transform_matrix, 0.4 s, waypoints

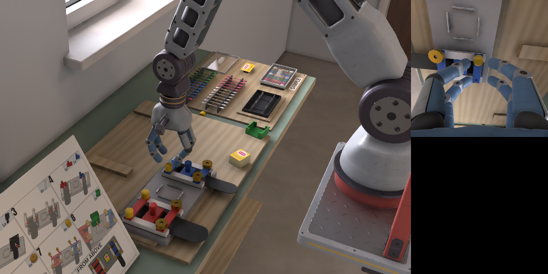R 731 -4 86, 0 0 -100, 99 13 0, 28, tips 19 -22 147, 18 22 147, -18 23 147, -18 -22 147. Camera 245 1003 899, 30 -77 -56, -91 -40 6
matrix: -0.131 0.991 0.003 0.731 0.991 0.131 0.004 -0.004 0.004 0.003 -1.000 0.086; gripper: 0.028; thumb: 0.019 -0.022 0.147; index: 0.018 0.022 0.147; middle: -0.018 0.023 0.147; ring: -0.018 -0.022 0.147

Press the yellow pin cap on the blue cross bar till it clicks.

matrix: -0.132 0.991 0.002 0.725 0.991 0.132 0.004 0.023 0.004 0.002 -1.000 0.092; gripper: 0.011; thumb: 0.019 -0.014 0.147; index: 0.018 0.012 0.147; middle: -0.018 0.013 0.147; ring: -0.018 -0.014 0.147
